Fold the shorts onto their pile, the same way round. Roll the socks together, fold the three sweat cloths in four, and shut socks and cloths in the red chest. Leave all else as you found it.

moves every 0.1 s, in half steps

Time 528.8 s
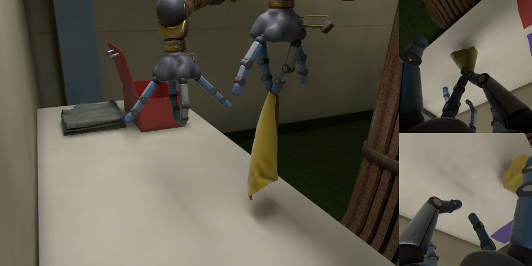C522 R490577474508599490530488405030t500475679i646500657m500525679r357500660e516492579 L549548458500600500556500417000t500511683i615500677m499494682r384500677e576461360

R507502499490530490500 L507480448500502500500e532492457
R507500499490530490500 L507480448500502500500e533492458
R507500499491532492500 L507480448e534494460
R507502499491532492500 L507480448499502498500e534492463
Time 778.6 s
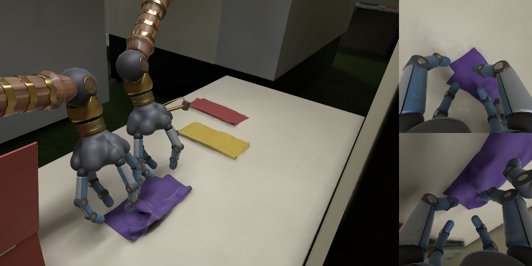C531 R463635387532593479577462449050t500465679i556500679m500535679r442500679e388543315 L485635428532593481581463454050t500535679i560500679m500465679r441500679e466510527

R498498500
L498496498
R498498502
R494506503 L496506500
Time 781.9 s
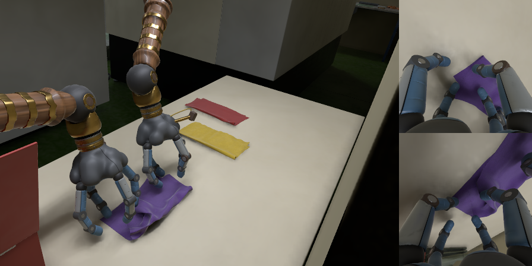C531 R461645387531593479578463449050t500465679i557500679m500535679r442500679e387547317 L492645432533593482581462454050t500535679i560500679m500465679r440500679e462520531

Rt500497500 L512496499
L512498499
Rt500498501 L514498496
L514498496
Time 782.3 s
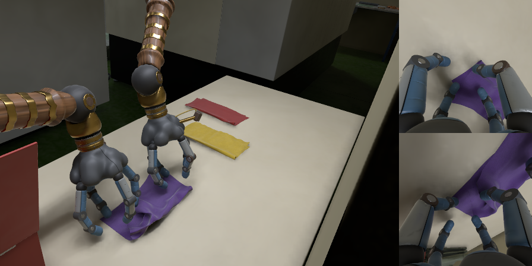C531 R461645387531593479578463449050t500465678i557500679m500535679r442500679e387547317 L495645432533593482581462454050t500535679i560500679m500465679r440500679e463519530

Rt500499502
hold
L498496500
hold
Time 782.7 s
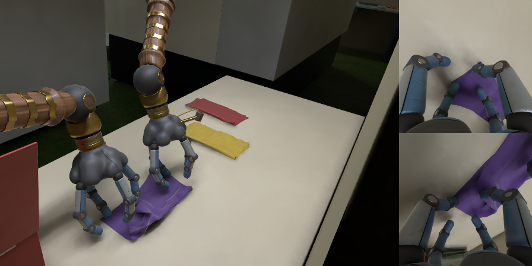C531 R461645387531593479578463449049t500466679i557500679m500535679r442500679e387547317 L496645432533593482581462454050t500535679i560500679m500465679r440500679e463519529

Rt500497501
hold
Rt500496501 L498500498
Rt500496500 Le507496489
Rt500495500
hold
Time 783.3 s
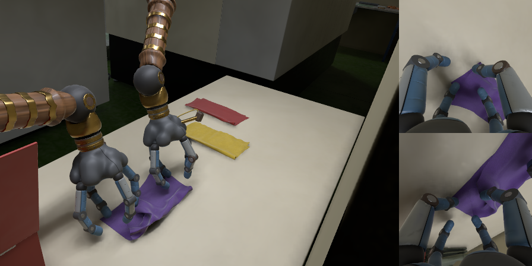C531 R461645387531593479578463449051t500465678i557500679m500535679r442500679e387547317 L496645432533593482581462455050t500535679i560500679m500465679r440500679e464518529

hold
Rt500497502
Rt500499503 L496496498
Rt500500503 L494490499
Rt500500503 L492486497
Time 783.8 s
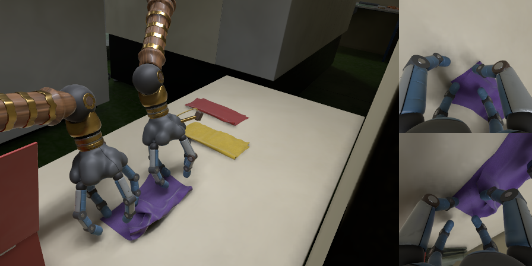C531 R461645387531593479578463449050t500466680i557500679m500535679r442500679e387547317 L495644432533593482581462455050t500535679i560500679m500465679r440500679e464518529

Rt500500502 L492484497
Rt500498500 L486486498
Rt500496499 L475492495
Rt500493498 L467498494
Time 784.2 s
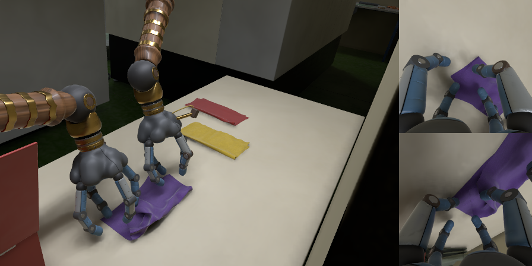C531 R461645387531593479578463449049t500466679i557500679m500535679r442500679e387547317 L491642431533593481581462454050t500535679i560500679m500465679r440500679e463518530

Rt500493498 L467498494
Rt500493498 L465498492
Rt500496500 L465498492
Rt500501502 L473502495
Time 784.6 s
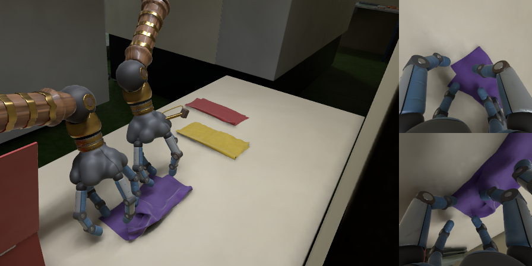C531 R461645387531593479578463449054t500461676i557500679m500535679r442500679e387547317 L485642429533593481581462455050t500535679i560500679m500465679r440500679e462521530

Rt500503503 L486510498
R500500498t500506503 L494516499e503510490
R500502498t500507502 L498516498e505506489
R500502498t500505502 L498512498
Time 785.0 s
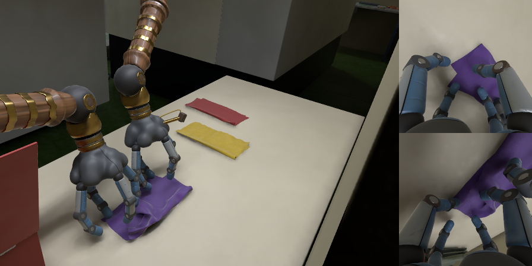C531 R461645387531593479578463449046t500470679i557500679m500535679r442500679e387547317 L484645429533593482581462454049t500535679i560500679m500466679r440500679e462523529

Rt500501502
R498500498t500494501
Rt500491500
Rt500493498
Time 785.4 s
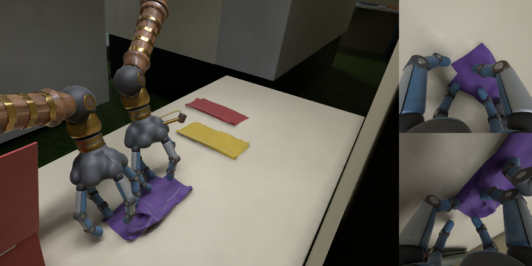C531 R461645387531593479578463449047t500468678i557500679m500535679r442500679e387547317 L484646429533593482581462454047t500535679i560500679m500467678r440500679e462523529

Rt500493498
Rt500492499
Rt500495501 L500498502
Rt500499502 L505498505
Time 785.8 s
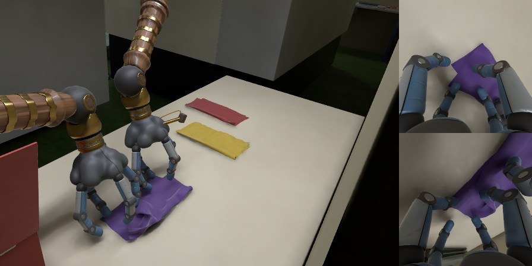C531 R461646387531593479578463449052t500464676i557500679m500535679r442500679e387547317 L484645429533593482581462454048t500535679i560500679m500467678r440500679e462523529

Rt500504503 L509500507
Rt500506502 L511500507
Rt500507502 L511498507
Rt500502503 L509498507
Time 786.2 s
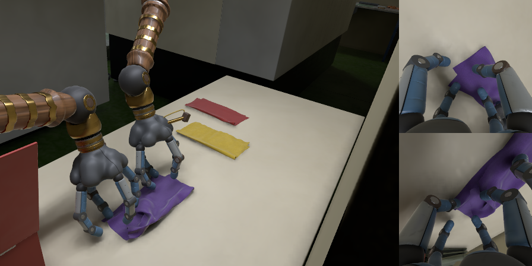C531 R461646387531593479578463449044t500472679i557500679m500535679r442500679e387547317 L487645431533593482581462454048t500535679i560500679m500467678r440500679e462522530

Rt500496501 L509500507
Rt500491500 L509500507
Rt500493498 L511498507
Rt500493498 L512498503
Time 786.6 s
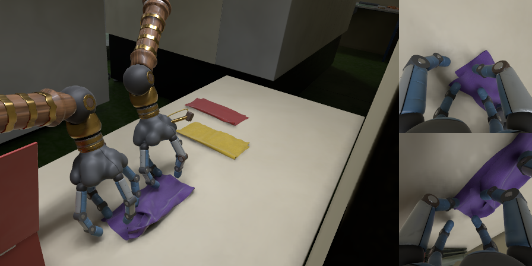C531 R461646387531593479578463449048t500467677i558500679m500535679r442500679e387547317 L489645432533593482581463455048t500535679i560500679m499467678r440500679e462521531

Rt500491499 L514498496
Rt500496501 L513498494
Rt500500503 L514500496
L512500499
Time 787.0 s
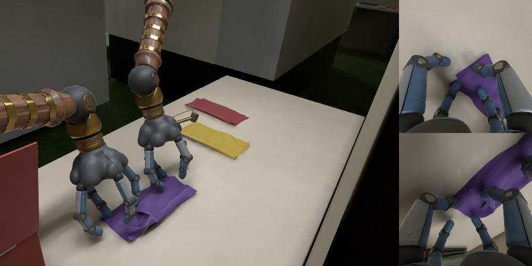C531 R461645387531593479578463449050t500465677i559500679m500535679r442500679e387547317 L493645431533593482581463455048t500535679i560500679m499467678r440500679e463520530

Rt500502503 L514498498
Rt500501503 L514498498e509492487
Rt500498504 L510500497
Rt500495503
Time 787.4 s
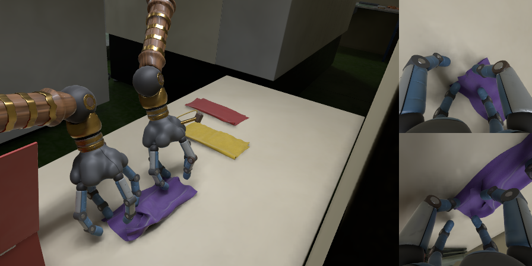C531 R461645387531593480578463449046t500470680i559500679m500535679r442500679e387547317 L496646431533593482581463455048t500535679i560500679m499467678r440500679e464519528

Rt500491502 L498498498
Rt500490500
Rt500492498
R496498500t500492498 L498494500
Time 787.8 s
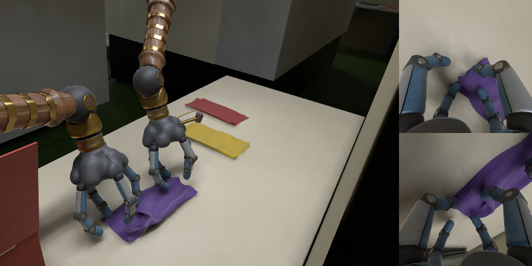C531 R461645387531593479578463449051t500465677i559500679m500535679r442500679e387547317 L496645431533593482581462455048t500535679i560500679m499467679r440500679e464519528

R496488500t500493499 L498484502
R498478498t500498501 L498478502
R498474498t500503502 L498474502
R498474500t500505502 L500474502
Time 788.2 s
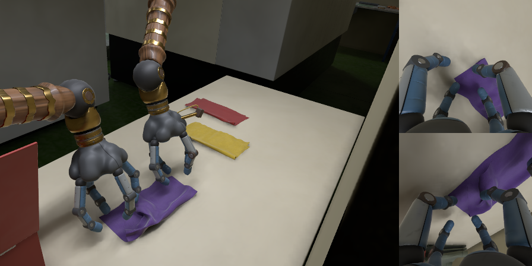C531 R461641386531593479578462449054t500462679i558500679m500535679r442500679e387546316 L496641432533593482581462454049t500535679i560500679m500466679r440500679e464516530

R498476500t500504501 L500476502
R498480502502506502500 L501472510498498500500
R496484504506514503500e505498505 L505462522492494503500e489468529
R497488506511518505500 L506454532488492503500e481462543
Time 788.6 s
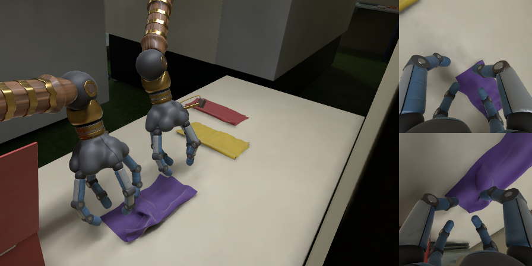C531 R461637387528594480574466443051t500465679i558500679m500535679r442500679e387545316 L497634435532592479582462458049t500535679i560500679m500466679r440500679e462511534

R497488506511520507500 L504452534488490503500e475466547
R496490504511520507500 L506454534488490503500e473470545
R498488504511520505500 L506454532486492504500e471470544
R498490504511520505500 L508454531486492502500e471466542
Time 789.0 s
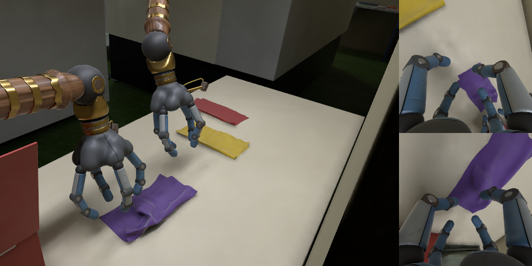C531 R461635389521597485566474429051t500465679i558500679m500535679r442500679e386547316 L499624442532591472586460468049t500535679i560500679m500466679r440500679e456503545

R496490504511520505500 L506454532488490501500
R497488506511520505500 L506454532488490503500
R496490504511520505500 L506454532488492503500
R498492502511520507500 L503456528486492504500
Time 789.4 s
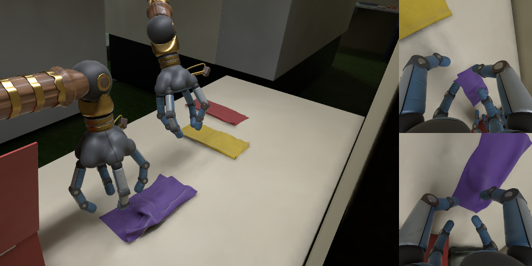C531 R461633390515598490555483418051t500465679i558500679m500535679r442500679e385549317 L501614449532589467589459478049t500535679i560500679m500466679r440500679e448496554

R498498500509520507500 L496462519485492506500e476466523
R498500500507520507500 L493464513485492508500
R498500498507522507500 L491466511485494508500
R498502498507522509500 L491466511485494506500
